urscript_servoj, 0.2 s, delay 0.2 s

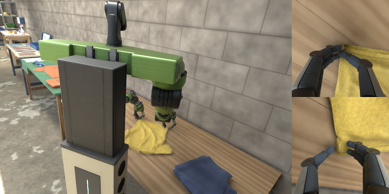R joints -13 44 42 -35 -92 -77, 702 -129 22, 3 7 -100, -3 100 7, 32, tips 0 -25 145, 12 24 147, -12 24 147. L joints -1 35 57 41 -80 85, 722 141 23, 21 0 -98, 4 -100 1, 0, tips 0 5 141, 12 -6 144, -12 -5 144. Torso joints 615. Base. Camera -633 -384 850, 87 31 -39, 36 -93 7
servoj([-0.2353, 0.7642, 0.7396, -0.6192, -1.6070, -1.3387]) # right
rq_move(191) # right
set_thumb([0.000, -0.025, 0.145]) # right
set_index([0.012, 0.024, 0.147]) # right
set_middle([-0.012, 0.024, 0.147]) # right
servoj([-0.0165, 0.6077, 0.9921, 0.7078, -1.3934, 1.4914]) # left
rq_move(255) # left
set_thumb([0.000, 0.005, 0.141]) # left
set_index([0.012, -0.006, 0.144]) # left
set_middle([-0.012, -0.005, 0.144]) # left
set_torso([0.615])
set_base([0.000, 0.000, 0.0000])

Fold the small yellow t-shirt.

servoj([-0.2350, 0.7737, 0.7082, -0.6186, -1.5889, -1.3267]) # right
set_thumb([0.000, -0.026, 0.145]) # right
set_index([0.012, 0.023, 0.147]) # right
set_thumb([0.000, -0.013, 0.131]) # left
set_index([0.012, 0.011, 0.136]) # left
set_middle([-0.012, 0.011, 0.135]) # left
set_base([0.000, 0.000, -0.0002])
